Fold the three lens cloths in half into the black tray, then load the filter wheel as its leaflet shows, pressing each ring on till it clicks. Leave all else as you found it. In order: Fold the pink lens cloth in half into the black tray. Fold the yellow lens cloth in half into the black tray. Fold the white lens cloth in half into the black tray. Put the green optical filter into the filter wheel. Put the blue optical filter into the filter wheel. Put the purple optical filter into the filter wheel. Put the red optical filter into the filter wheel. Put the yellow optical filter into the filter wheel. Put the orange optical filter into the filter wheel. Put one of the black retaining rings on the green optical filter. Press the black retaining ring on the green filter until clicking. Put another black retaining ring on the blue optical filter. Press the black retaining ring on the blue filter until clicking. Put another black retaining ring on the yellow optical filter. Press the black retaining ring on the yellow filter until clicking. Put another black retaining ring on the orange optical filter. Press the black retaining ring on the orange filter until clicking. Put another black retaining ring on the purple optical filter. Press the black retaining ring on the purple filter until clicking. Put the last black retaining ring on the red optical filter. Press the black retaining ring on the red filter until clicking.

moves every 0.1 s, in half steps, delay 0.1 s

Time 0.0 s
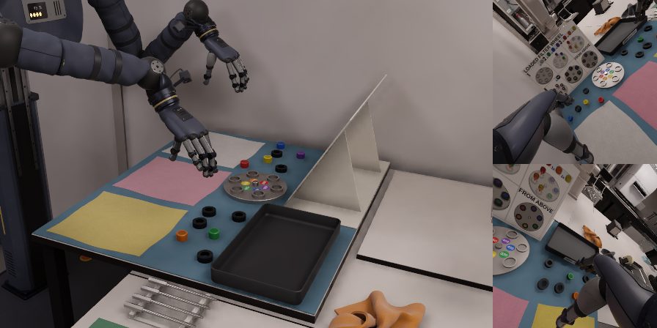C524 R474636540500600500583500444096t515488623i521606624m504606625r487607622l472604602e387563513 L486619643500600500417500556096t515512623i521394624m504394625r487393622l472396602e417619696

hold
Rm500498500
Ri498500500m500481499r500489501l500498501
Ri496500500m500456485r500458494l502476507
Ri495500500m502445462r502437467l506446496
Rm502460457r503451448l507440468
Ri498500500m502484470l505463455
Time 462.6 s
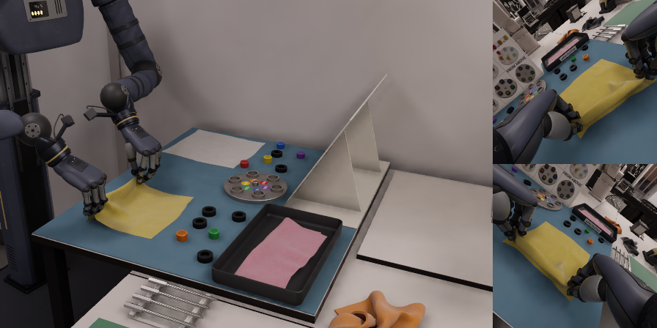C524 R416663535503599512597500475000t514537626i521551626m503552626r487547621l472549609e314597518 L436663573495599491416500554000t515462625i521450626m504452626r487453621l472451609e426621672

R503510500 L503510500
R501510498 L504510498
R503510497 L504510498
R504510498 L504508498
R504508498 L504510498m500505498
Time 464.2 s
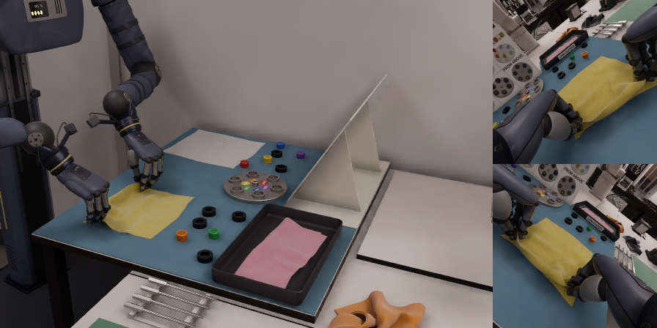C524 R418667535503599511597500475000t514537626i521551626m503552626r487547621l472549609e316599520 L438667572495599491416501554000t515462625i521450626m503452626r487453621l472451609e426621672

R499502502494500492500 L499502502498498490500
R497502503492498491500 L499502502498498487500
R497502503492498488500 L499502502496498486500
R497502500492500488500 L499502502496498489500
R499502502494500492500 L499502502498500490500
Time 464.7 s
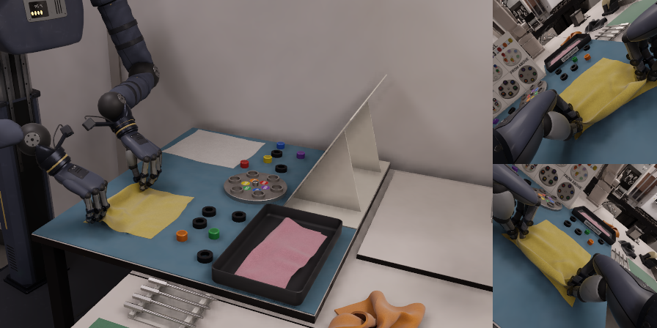C524 R417667535512599506597490476000t514538626i521551626m503552626r487547621l472549609e312601522 L438667572504599488416510553000t515462625i521450626m504452626r487453621l472451609e424622672

R499502502495498496500 L500502500498500493500
R499502502497498497500 L500502500
R500502500498500499500
R500502500
hold
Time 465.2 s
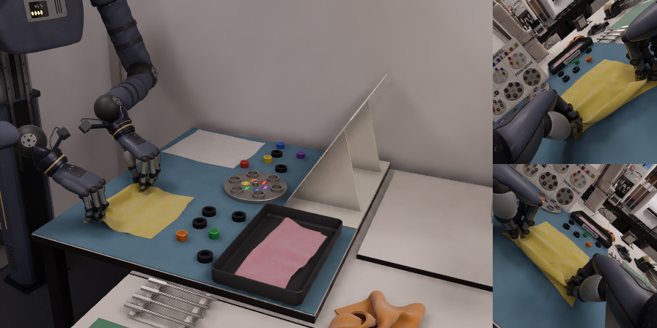C524 R417667535515599503596486477000t514538626i521551626m503552626r487547621l472549609e310601523 L438667572508599487416513552000t515462625i521450626m504452626r487453621l472451609e423622673

hold
hold
R500504500
L500504500
R500506500
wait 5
R498506499 L502504501
R498508499
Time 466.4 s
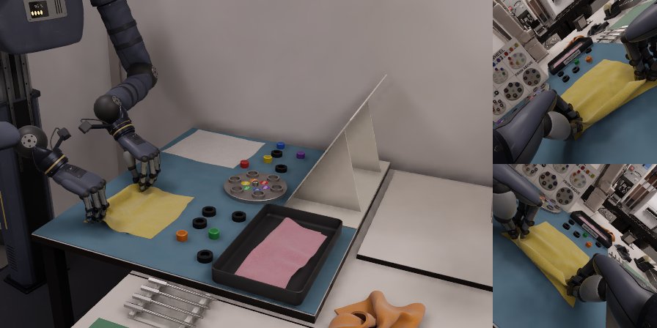C524 R418667535515599503596486477000t514538626i521551626m503552626r487547621l472549609e311602524 L437667572508599487416514553000t515462625i521450626m503452626r487453621l472451609e423622673

L502506501
hold
hold
R500508500 L500504500
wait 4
R497506500t502513496i500496499m501500499r499505501l499504502 L499504502t501490497i500504499m500499499r500495501l499495501
R493506502t501495499i501515502m500514500r499518502l497518503 L495504503t500507500i500484503m500483501r499483502l497482502
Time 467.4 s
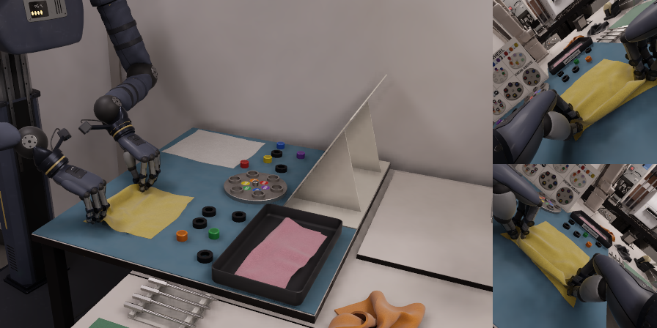C524 R418667535515599503596486477000t514538626i521551626m503552626r487547621l472549609e311602524 L437668572508599487416514552000t515462625i521450626m503452626r487453621l472451609e423622673

R493506502t501478499i500525501m500526500r499528502l499530501 L490502505t500523500i500474501m500473502r498469501l499469501
R495504503t501474499i499527499m500522499r500525500l501525499 L489500504t500529500i499472499m501475500r500475500
R493504505t500469499i499519498m500513499r502513499 L489502504t500528499i499483498m501486498r502487499
R490504505t500474498i500510498m500508499r501509498l502508498 L486504504500500500500t500523498i500492498m500490498r502492499l502493498
R490504505t500477498 L485504505t500520498i500497499
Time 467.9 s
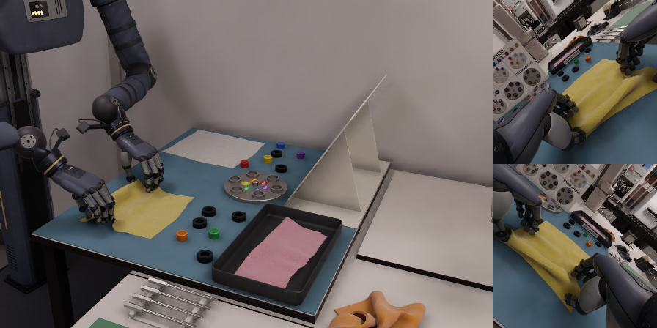C524 R417668536515599503596486477044t516520624i521580626m504578625r487577622l472580610e309602524 L436667573508599487416514552045t515482624i521420626m504424626r487423622l471420611e422623673

R490506505t500481498 L485504505t500517499m500496500l501497499
R490506505t499484499 L486504504t500513499
R490506505t499499502i500497500m500498500r500494500l500493500 L488504505t500510500
R490506505t500508502i500495500m500497500 L488504505t500508500
R489506504t500512501i500494499m500496499 L486504504t499505500
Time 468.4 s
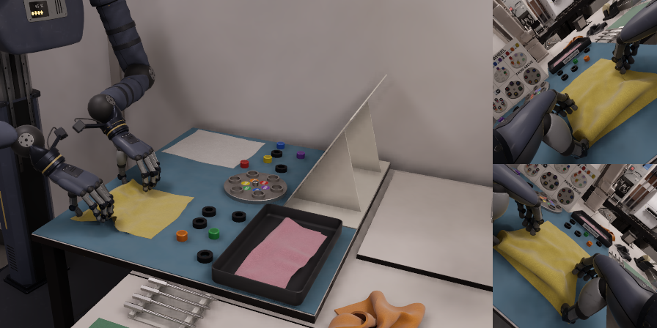C524 R415667537515599503596486477057t515509623i521580625m504581625r487579621l473580609e308601524 L433667574508599487416514552061t516494623i521418625m504418625r488418622l472416609e420623674

R492506503 L485504505t499504500
R496506502t500498500i500504500m500502500 L486504504t499503500
R497504503t500495501i500506501m500504501r500506500l500507500 L489504504t500501500
R496504505t500493501 L488504505t500501500
R493504505t500492501i500502500 L488502505t501500500
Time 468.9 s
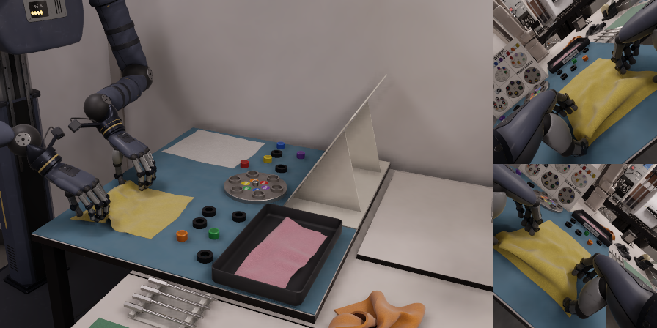C524 R413667537515599503596486477049t515517624i521581625m504581625r487579621l473582609e307601525 L430667575508599487416514552057t515490623i521418625m504418625r488418622l472416609e419624675

R492504506t500491501 L486502504t501500500
R490504505t500490501 L486504504
R492504503t501490500 L487504502t501501501
R492506503t501490500 L489506504t501502501
R492508506t501490500 L487506502
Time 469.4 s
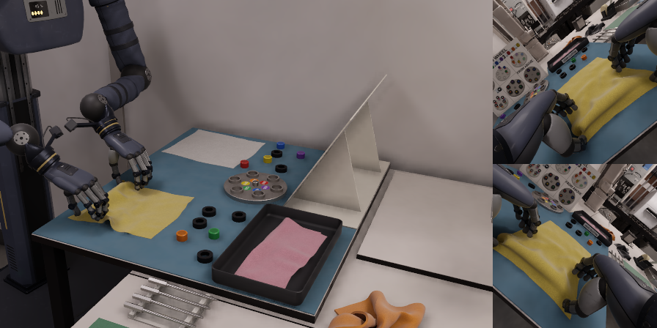C524 R412667538515599503596486477053t515514625i521582625m504582625r487582621l473584609e305601525 L427668576508599487416514552051t514485623i521418625m504418625r488418622l472416609e417624676

R492510506 L486506504
R490510505t501490500 L486506504t502508501
R489510506t501489500 L486508504
R489510506t501488500 L486508504t502511502
R490508505t502487500 Lt503513502
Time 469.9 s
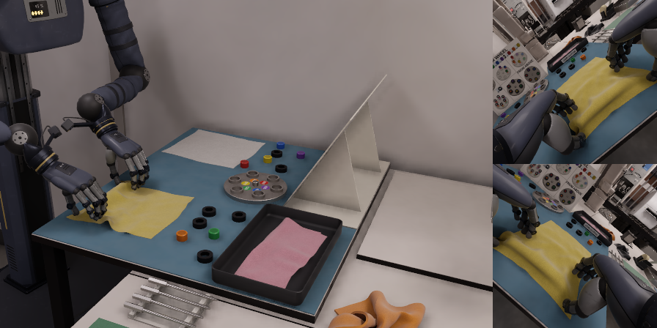C524 R411667539515599502596486477052t514515624i521582625m504582625r487582621l473584609e304601525 L425668577508599487416514552047t514480623i521418625m504418625r488418622l472416609e416625676

Rt502486500 L490506502t503515502
Lt504517501
R495510503t502486499 Lt504518501
Lt504518500
R493508505 L492508503t504519500
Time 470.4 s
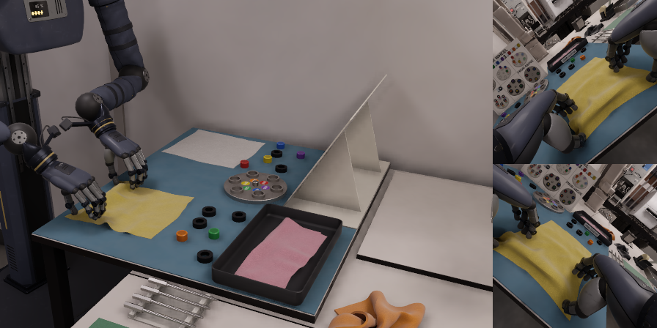C524 R410667539515599502596486477054t515513624i521582625m504582625r487582621l473584609e304601525 L424667577508599487416514552049t515482624i521418625m504418625r488418622l472416609e415625676

R490508505 L488508505t503519500
R490510505t501488500 L485510505
R489510504t501489500 L483510507t502516500
R488510505 L483510507
R488510505 L483510507
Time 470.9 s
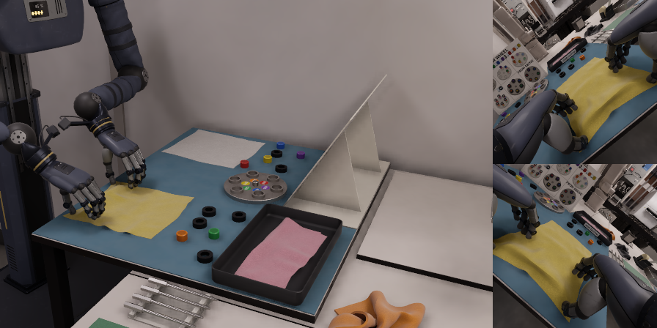C524 R409667539515599503596486477056t515511624i521582625m504582625r487582621l473584609e303600525 L423667578508599487416514552054t516487624i521418625m504418625r488418622l472416609e414625677

R488508505t501489500 L483508507t501516499
R488508505t501489500 L483508507
Rt501490500 Lt500515499
Lt500513499
Rt500490500 Lt500512499
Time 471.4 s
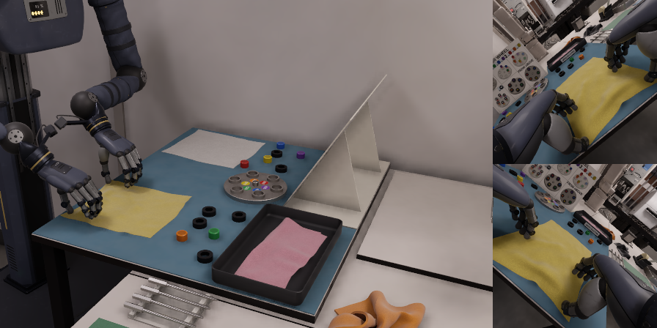C524 R408667540515599503596486477055t516512624i521582625m504582625r487582621l473584609e302600526 L421667579508599487416514552057t517490624i521418625m504418625r488418622l472416609e413625678

Lt499511499
Rt500491500 Lt499510499
Lt499509499
R495504503 L496504502
R495498503 L496496502t499508500
R499490502 L496488502t499506500
R500482500t499496500 L500480500t499498500
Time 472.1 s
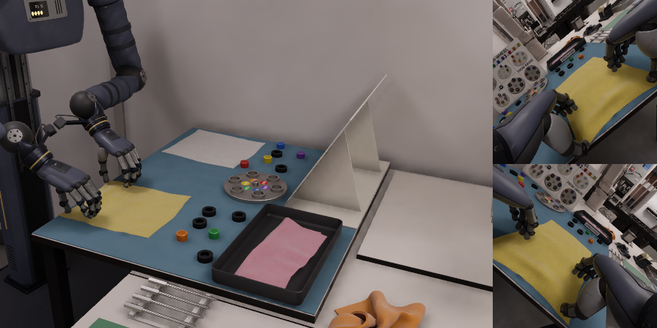C524 R407666540515599503596486477063t516504624i521582625m504582625r487582621l473584609e301600525 L420666579508599487416514553063t515496623i521418625m504418625r488418622l472416609e413625678

R504478498t499505500 L504478498t500493501
R504480498500498500500t500508500 L505480497500500500500t500493501
R508484497499496504500t500507500 L510484495504502501500
R514486493499494507500 L514488493506504502500
R521488489499492507500 L522488490507504504500
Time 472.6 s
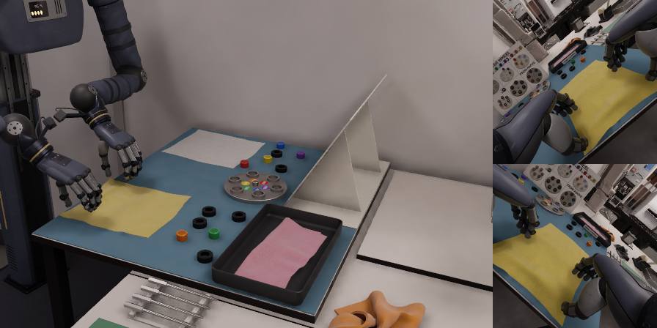C524 R409661539512599503597489479056t515511624i521582625m504582625r487582621l473585609e304597522 L422662578507599489417512554055t515489624i521418625m504418625r488418622l472416609e414625676

R526490486498490509500 L529490488507504504500
R531492482498490509500 L536492486507504504500
R538492481499492507500 L540494485507504504500e534490479
R538494481498492506500 L543494484507504504500
R537496479498492506500 L543496484506504505500
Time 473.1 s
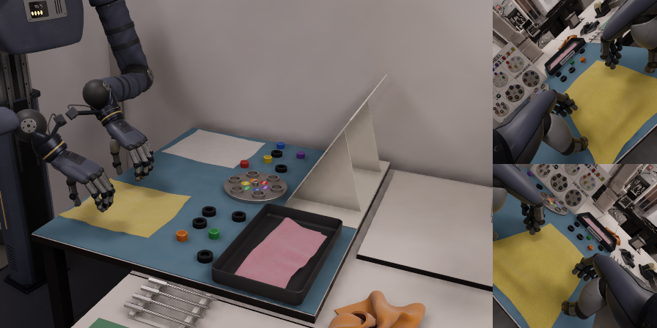C524 R417659534505600501599495487056t515511624i521582625m504582625r487582621l473585609e314596517 L431659575504600496418505558055t515488624i521418625m504418625r488418622l472416609e422623671

R533498481498494506500 L539498486505504504500
R527498484499496504500 L533498489
R522500487 L526498491503502500500
R519500490499498502500 L522500493
R512498495499498502500 L512500495502500501500
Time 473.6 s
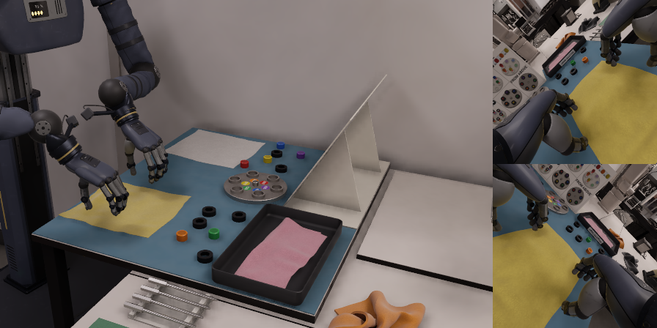C524 R424659530501600500600499491056t515511624i521582625m504582625r487582621l473585609e322596516 L439659572502600499420502560055t515488624i521418625m504418625r488418622l472416609e426621667

L507500498
R500500500
hold
hold
R500502500 L499502502
R499504502 L496504502
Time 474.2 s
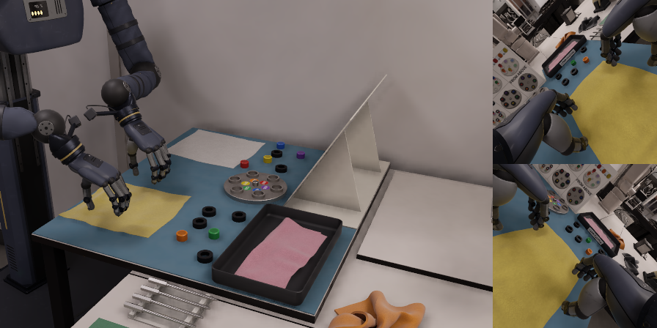C524 R425659530501600500600499492056t515511624i521582625m504582625r487582621l473585609e323596516 L440659572501600500420501559055t515488624i521418625m504418625r488418622l472416609e426621667

R495508503 L494508500
R493510505 L493510502
R493514505 L493514502
R493518505 L493518502
R496520505 L494520500
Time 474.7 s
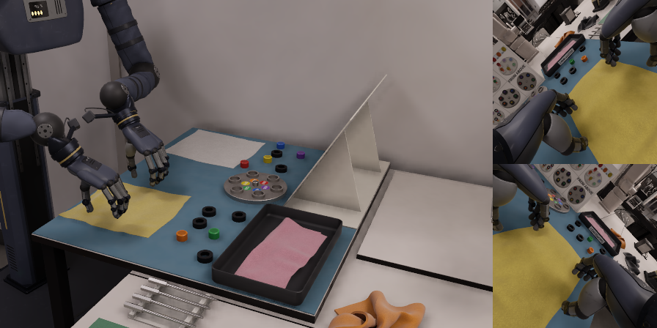C524 R423662531501600500600499492056t515511624i521582625m504582625r487582621l473585609e322597517 L439662572501600500420501559055t515488624i521418625m504418625r488418622l472416609e425622668

R499518502 L497520500
R500518500 L499518502
R500516500 L499516502
R499512502 L500512500
R500508500 L500508500
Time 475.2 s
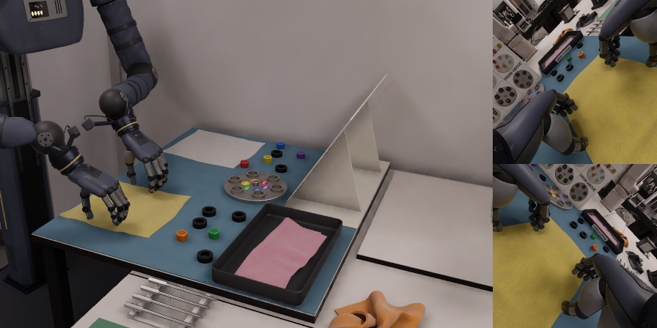C524 R423667531501600500600499492056t515511624i521582625m504582625r487582621l473585609e322599518 L438667572501600500420501559055t515488624i521418625m504418625r488418622l472416609e424622668

R500504500 L500504500
R500502500
hold
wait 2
R500502500 L500502500
R500504500 L500506500
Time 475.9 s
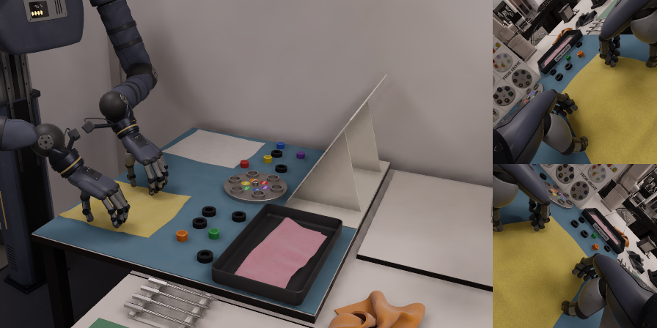C524 R423668531501600500600499492056t515511624i521582625m504582625r487582621l473585609e322599518 L438667572501600500420501559055t515488624i521418625m504418625r488418622l472416609e424622668

R500504500 L500510500
R500506500 L500510500
R500508500 L500512500
R500510500
Rt500501500
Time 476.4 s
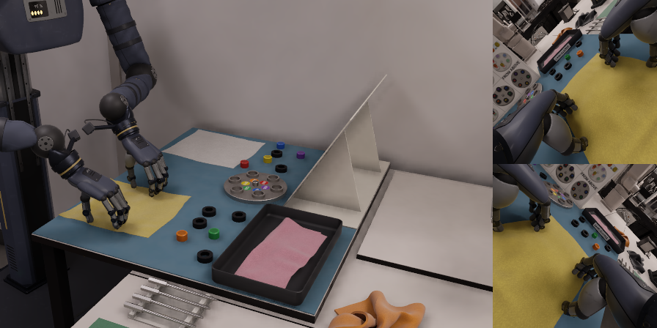C524 R423668531501600500600499492056t515511624i521582625m504582625r487582621l473585609e322599519 L438668572501600499420501559056t515489624i521418625m504419625r488418622l472416609e423622668

R500512500 L502512501500502500500
hold
Rt501502500m501500500 L500510503
Lt500498500m501499500
Lt500498501
Rt501503500
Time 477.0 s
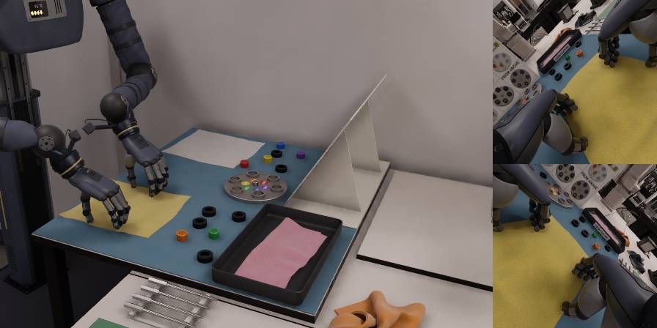C524 R423668531501600500600499492056t515510624i521582625m504582625r487582621l473585609e323600519 L438668572500600499420501560055t515488625i521418625m505418625r488418622l472416609e424622668

Rm500501500
Rt501504500i500498500m500499500r500498500l500498500 Lt500498500i500502500m500501500r500502500l500501500
Rt500511500i500490500m500490500r500490500l500489500 Lt500490500i500510500m499510500r500510500l500509500
Rt500513500i500488500m500488500r500488500l500487500 L502512501t500488499i500512500m499512500r500512500l500511500
Rt500501500i500493500m500492500r500496500l500496500 Lt500488500i500507500m500510500r500506500l500510500
Rt501508500i500500499m500501500r500498500l500499500 Lt501501500i500505500r500504500l500504500
Rt502513499i500499500m500501500r500498500l500498500 Lt501496499i500501500m501500500r500505500l500505500
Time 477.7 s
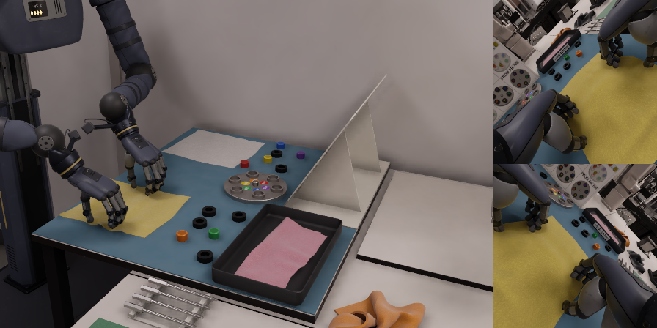C524 R423668532501600500600499492045t514512624i521571625m504573625r487573622l473574609e322600519 L437668572500600500420500560041t514486625i521429625m504430625r488428622l472428609e423622668

Rt502516498i500497499 Lt501490499i500504500m500501500r500506500l500505500
R501510498500500500500m500499500 Lt501485498i500505499m500502499
Rt502515499i500497500m500498500r500498500
R501508498t501509499i500497500m500497499r500497500l500498500 L504510501t501485498i500505499r500502500
R500508497t500506500i500497500m500497500r500497500l500497500 Lm500502500l500501500
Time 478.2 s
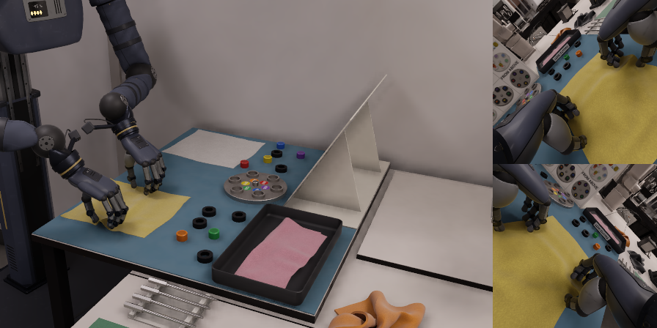C524 R423668532501600500600499492031t515525623i521568625m504573625r487569621l473571609e323600519 L437668572500600500420500560036t514485624i521435624m504432624r488434622l472433610e423622668

R501510498t500507499i500497500m500496500r500497500l500497500 Lt501486499i500502500r500502500l500502500
Ri500497500m500497500l500497500 Lm500502500
Rt500508499i500497500m500497500r500497500l500497500 L506510500t501488499i500502500m500502500r500502500l500503500
Rm500497500l500497500 L507512498t501488498i500503500m500503500r500503500
Ri500498500m500497500r500498500 Lt501489498i500502500l501503500
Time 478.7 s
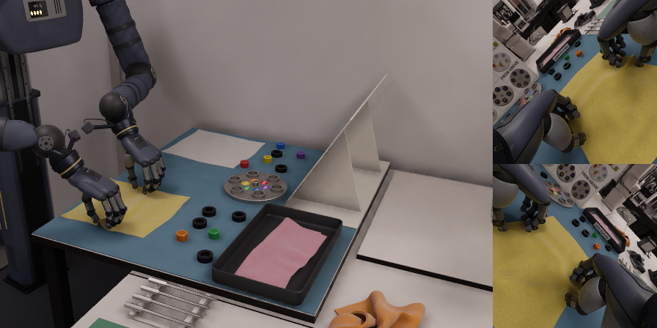C524 R423668532500600500600500492025t515526624i521563625m504569625r487565621l473567609e322600519 L437668572500600500420500560029t514480624i521438624m504435624r488437622l472436610e423622668

Rt500506499r500498500l500498500 Lt501491499r500502500
Rt500504500i500500501r500497500l500498500 L508510499t501493499i500499500r500502500l500502500
Rt500503500i500501500l500498500 Lt501494500m500500501
Rt500502500i500501500 Li500498501
Rr500499500l500498500 Lt501494500
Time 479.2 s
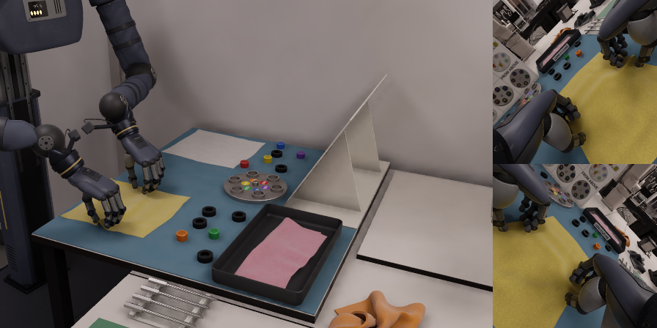C524 R423668532500600500600500492024t515526624i521563625m504566625r487561621l473564609e323600519 L437668572500600500420500560028t514481625i521438624m504436625r488441622l472439610e423622668

Rt500502500 Lr500501500l500501500
Li500501500
Lm500501500r500502500l500502500
Rt500507499i500498500m500498500 Lt501489498i500503499m500502499
Rt501511498i500496499m500497500 L506512500500500500500t501484497i500505499m500503499
Rt501512498 Lt501483497
Rt501512497i500497499r500499500 Li500503499
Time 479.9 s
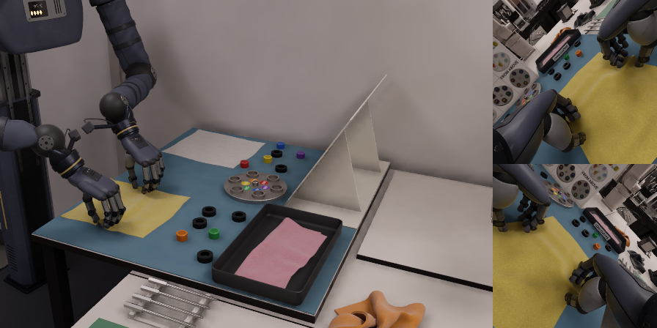C524 R422668532500600500600500492020t515527624i521560624m504564625r487560621l473562609e323600519 L437668572499600500420500560021t514476624i521442624m504439624r488443622l472441609e423622668

Ri500498500m500498500r500498500l499499500 L507510498501500498500t502487498m500502500r500501500l500501500
Ri500498500 Lt502489498i500502500
R503510497t500507499l500498500 L507512498
Rt500504500i500499500m500499500r500499500 Lt501489498i500502500m500502500r500502500l501502500
R500510497r500499500 Lt501488498i500502500
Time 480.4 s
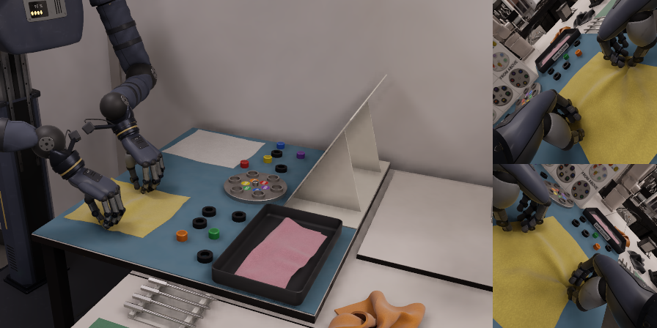C524 R423669532501600500600499492007t516537622i521557624m504561624r487558621l473560609e322600519 L437669572499600500420499560015t515473624i521445624m504441624r488444622l472442610e423622668

R500512497t500503499i500498500m500499500r500498500l500498500 L506510500m500502500l500502500
Rm500498500 Lt501488498i500502500m500502500r500502500l500502500
Rt500504499r500498500 Lt501490498i500501500
Ri500498500l500499500 Lt501492498r500502500l500502500
Lt501494499i500499500r500502500
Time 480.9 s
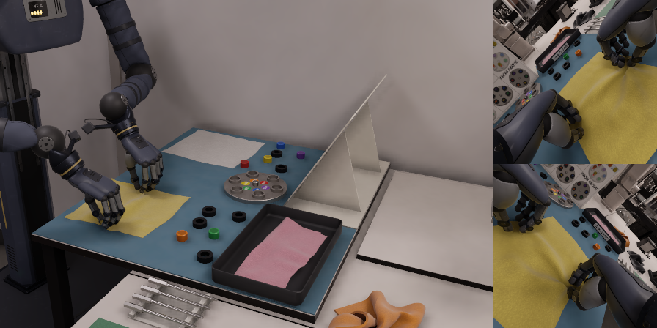C524 R423669532501600500600499492006t516538622i521556624m504560624r487556621l473558609e322600519 L437668572499600500420499560011t514471624i521447624m504444624r488447622l472445610e423622668

Rt500503499l500499500 Li500498501
Rt500500501r500499500l500499500 Lt501496500
Rt500498501i500500501m500500501 L506512500m500500501
Rt500497501i500501501 Ll500501500
Rr500499500l500499500 Lr500501500
Rr500498500l500498500 Ll500502500
Rt500497501
Rt500500501i499500500m500499500 Lt501492499i500502500m500501500
Rt500504499i500498499m500498500 L504512501t501488497i500504499m500502499
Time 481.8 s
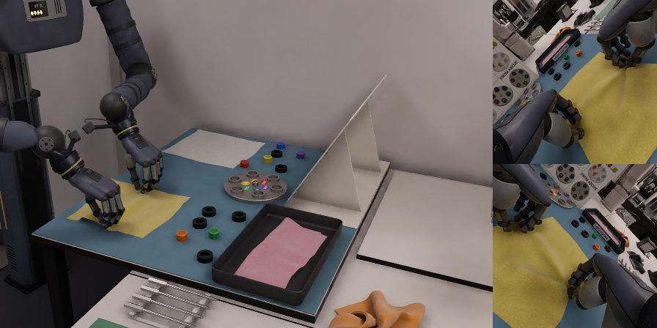C524 R423669531502600500600498492004t516538623i521555625m504559625r487553621l473555609e322600519 L438668572499600500420500560012t514472625i521445625m505444625r488449622l472448610e423622668

Rt500507498i500496499 L504510501t502484496i500506498m500503499r500501500
Rm500497499 Lm500503499
hold
Ll500501500
Rr500499500l500499500 L503508500t500493498r500501500
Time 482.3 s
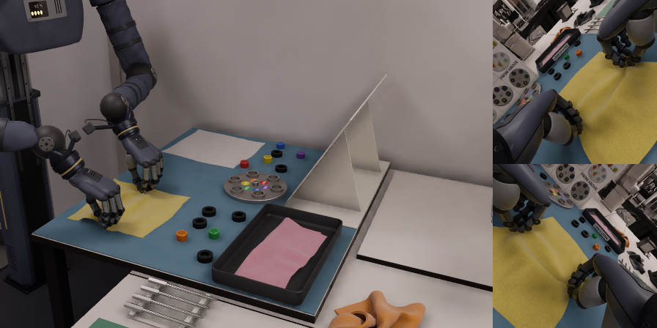C524 R423669531502600500600498492001t515540623i521555625m504557624r487553621l473555609e322600519 L438669572500600500420500560000t516462623i521450623m505448624r488450622l472448610e423622668

R496512499t501506498i499496499m500499500 Lm500501500
L503510500i499502500
hold
R497512497
Lt500494498i500502499m500501500r500501500l500501500
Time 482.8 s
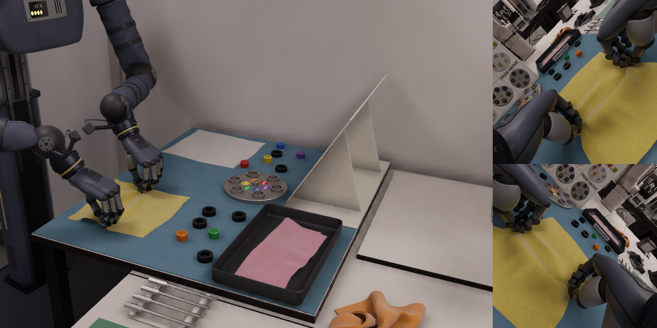C524 R423669532502600500600498492000t515540623i521554625m504556624r487552621l473554609e322600519 L438669572500600500420500560000t515460622i520451624m505449624r488452622l472450610e423622668

hold
Ri500495498
R497514497m500498499
hold
Rm500499500
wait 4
R496512499 L503508503
hold
R497510497 L502506501
R496508499 L502504501
hold
R497506497 L502502501
R497504497 L502500501
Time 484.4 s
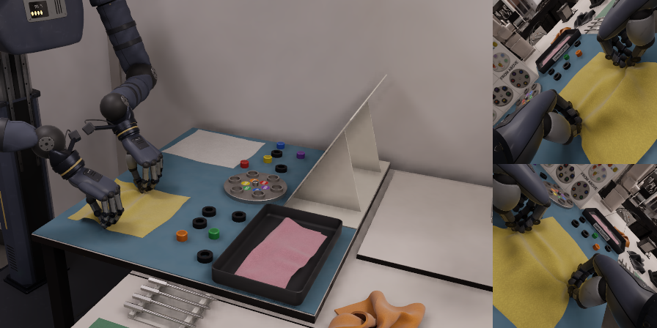C524 R423669531501600500600499492000t515540622i521554625m504556624r487552621l473554609e322600519 L438669572500600500420500560000t515460622i521451624m505449624r488452622l472450610e423622668

R498500499 L502496501
R498498499 L502494501
R498496499 L500494500
R498494499 L500494500
R500494500 L500494500t500501502i500501501m499502501r500501500l501501500
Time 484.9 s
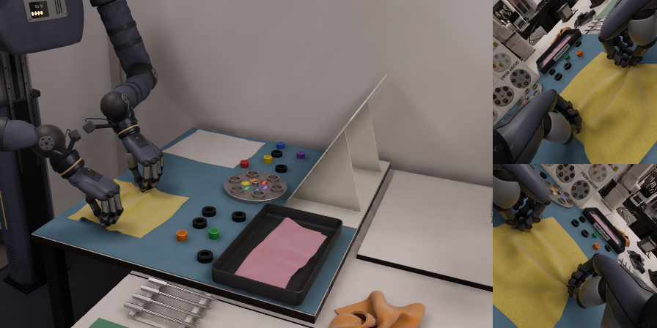C524 R423668531500600500600500492000t515541622i521554625m504556624r487552621l473554609e322599518 L438668572500600500420500560000t515459622i521450624m505449624r488452622l472450610e424622668

Li500500501m499500501r500497500l501497500
Lt501500502m500500501
L500500500t501500500i500498500m500495500r500493500l500494500
L500496500t501509500i500489501m500488500r499484501l499489500
L500492500t500518500i500481500m500481501r500481501l499480500
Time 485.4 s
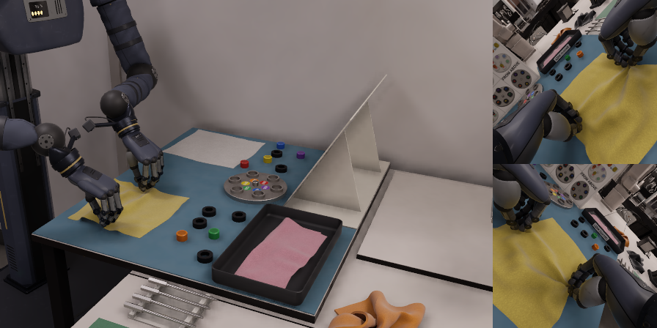C524 R423667531500600500600500492000t515541622i521554624m504556624r487552621l473554609e322599518 L438667572500600500420500560000t515461624i521448625m504447625r488447622l473446609e424622668

L500488500t500524500i500475500m500475500r500476499l499479501
L500488500t500523500i500480500m500481500r500483499l500480501
L500490500i500484500m500485500r500489499l500484499
L500492500r500492500l501490498
L500492500r500494500l501495499
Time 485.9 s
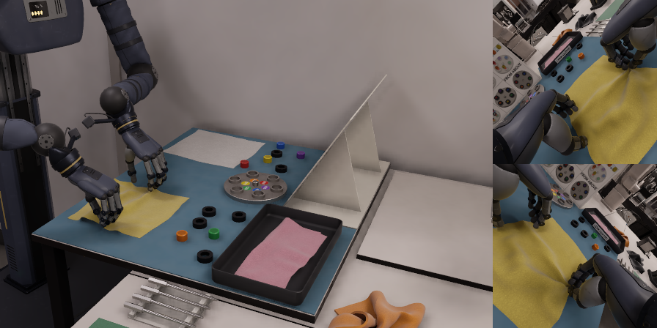C524 R423667531500600500600500492000t515541622i521554624m504556624r487552621l473554609e322599518 L438664572500600500420500560058t515491625i521417626m504417625r488419622l472415610e424622668

L500494500
L500496500
hold
hold
hold
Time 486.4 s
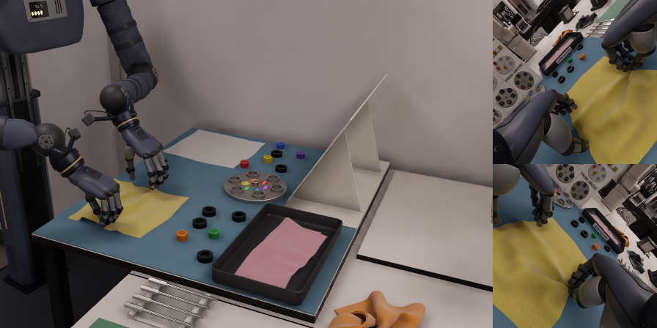C524 R423667531500600500600500492000t515541622i521554624m504556624r487552621l473554609e322599518 L438663572500600500420500560062t515492624i521415626m504415626r487414622l472412609e424622668

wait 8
L500502500500498500500
R500498500503500500500 L500502500500496500500
L500502500500496500500
R498498499503500500500 L498502499500494500500
R500500500504500501500 L498504499500494500500
R500498500506500500500 L498504499500494500500
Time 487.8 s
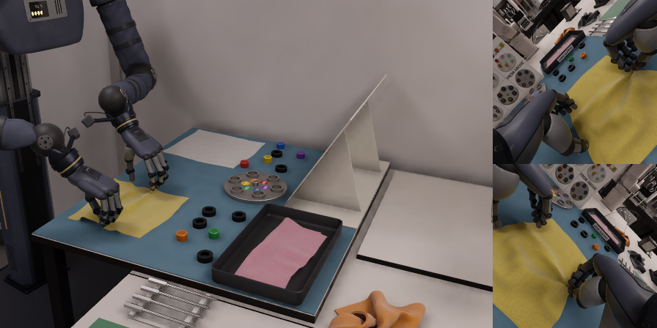C524 R423667531500600503600500492000t515541622i521554624m504556624r487552621l473554609e322598518 L438664572500600500417500556062t515492624i521415626m504415626r487414622l472412609e423622667

R500498500506500500500 L501506498500492500500
R498498499506500500500 L500506500500490500500
R500500500506500500500 L500506500500492500500
R501500498 L500506500
R501500498503500500500 L500506500
